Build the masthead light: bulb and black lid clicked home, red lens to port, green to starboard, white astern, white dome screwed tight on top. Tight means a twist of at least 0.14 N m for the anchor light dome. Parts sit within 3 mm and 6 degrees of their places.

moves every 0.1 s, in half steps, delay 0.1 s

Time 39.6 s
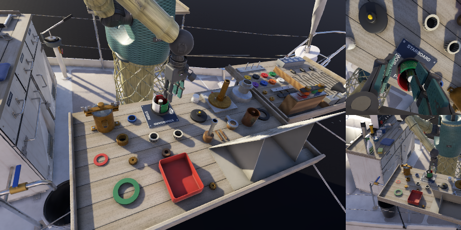C545 R520625407499600500426500433053e419504414

R622514507500432497500e598544470
R616528507500436497500e598550473
R588554505498448499500e583556471
R554572502498462499500
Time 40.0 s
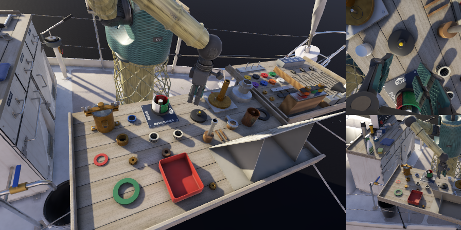C545 R546628409499600500467500406053e441513407

R524564501500478497500
R506542499
R497518500
R497506500
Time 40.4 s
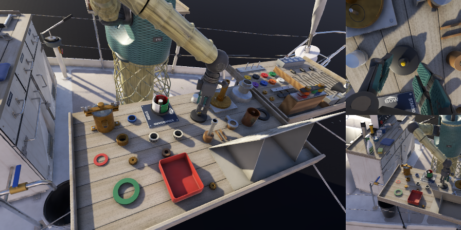C545 R553641409500600500485500401053e450521404

hold
hold
R502524501500500500492
R502548501e516528490
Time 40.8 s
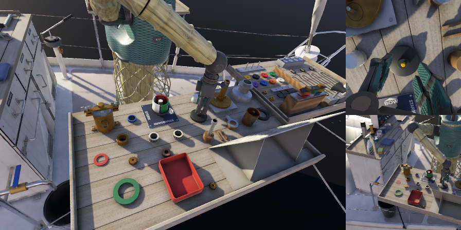C545 R553642409500600500485500401053e450522403

R503550500
R500534497
R499514502
hold
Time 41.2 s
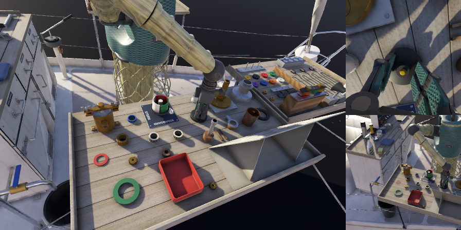C545 R554651409500600500485500401045e454527402

R500500500
R500500500500500500460
R500500500500500500460
R502498501500500500460
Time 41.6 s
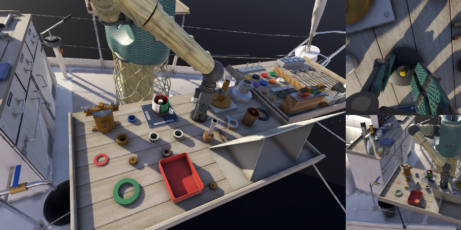C545 R553652409500600500485500401043e454527402

R500500500500500500475
hold
hold
hold
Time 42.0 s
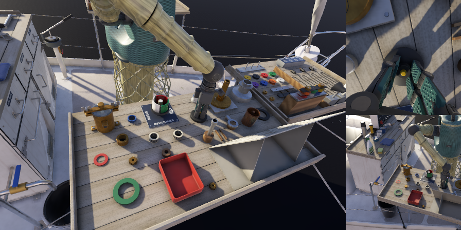C545 R553651409500600500485500401025e454527402

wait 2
R502476501
R502450501e482478506
R500418500500498500500e470468509
R496400499502494501500e462460516
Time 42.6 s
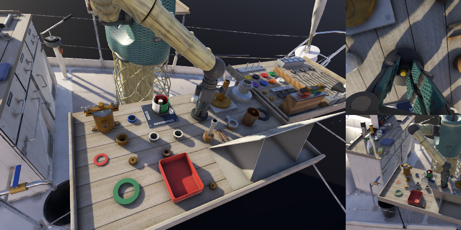C545 R554646409500600500485500401025e452524403

R484392500502492501500e450456519
R466396501500492500500e435458518
R434418499500492500500e413464513
R404448499502492501500e396478510
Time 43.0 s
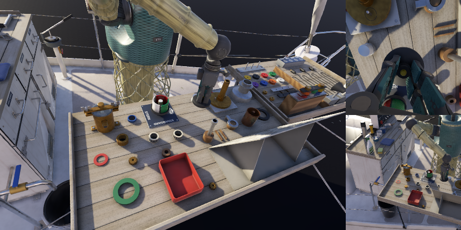C545 R550624409500600500490500401025e441515406

R390476497502490501500e385492507
R384494498500490500500e385504507
R383504500500492503500e384510508
R388508501500492503500e390516510
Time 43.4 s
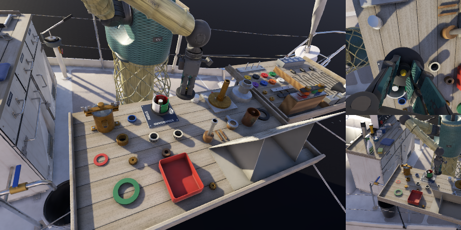C545 R527617408501600500497500400025e416512408

R403524500500494503500e407520508
R425538502500496500500e433524504
R459540501e468520498
R487530500e498512493
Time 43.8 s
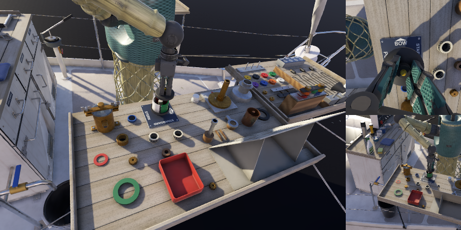C545 R506622409501600500501500400025e395517410

R502516501500500503500e508506493
R502504501e507502498
hold
hold
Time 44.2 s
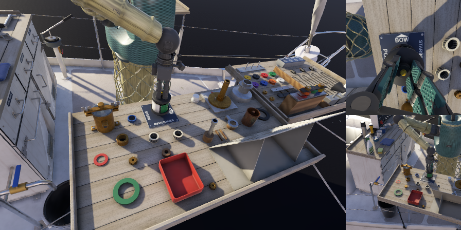C545 R504626408500600500501500400025e395518409

R500506503
R500514503
R499518502
R500520500
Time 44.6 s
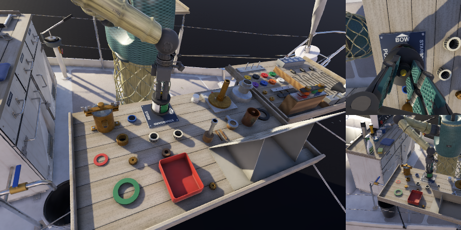C545 R504627409500600500501500400025e395518408

R500522500
R502524501
R500528503
R500534503
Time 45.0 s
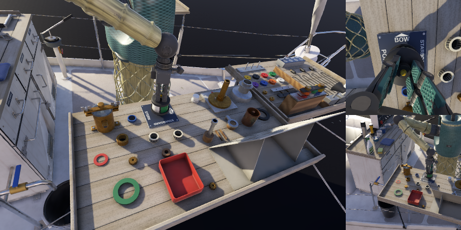C545 R504630408500600500501500400025e397519408

R500536503
hold
hold
R500520503e501514493
R500506503
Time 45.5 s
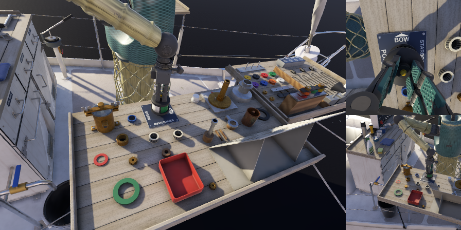C545 R504630409500600500501500400025e397519408

R500500503
R502496501
hold
hold
R502496501500500500515
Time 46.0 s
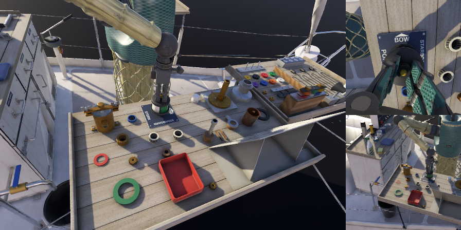C545 R504630408500600500501500400025e396519408

hold
hold
hold
hold
